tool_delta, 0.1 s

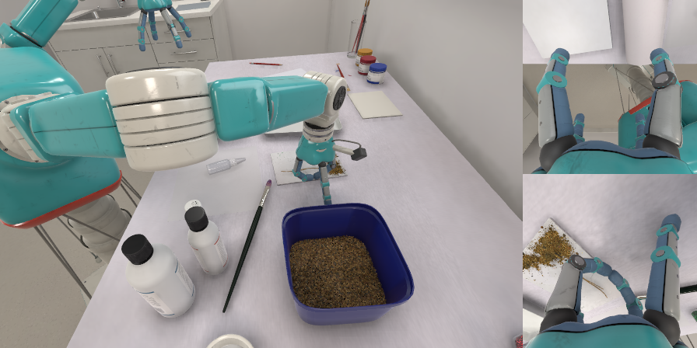R 88 419 423, -1 100 0, -97 -1 -22, 0, tips 0 -6 110, 85 0 118, 0 7 111, -87 0 116. L -288 181 783, 0 100 0, 69 0 -72, 126, tips 0 73 123, 73 0 123, 0 -73 123, -73 0 123. Camera 444, -6 68 73, 100 8 0

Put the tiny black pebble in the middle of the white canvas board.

R472494495500500503501t500503498i502500498m500495496r501500501 L500500500
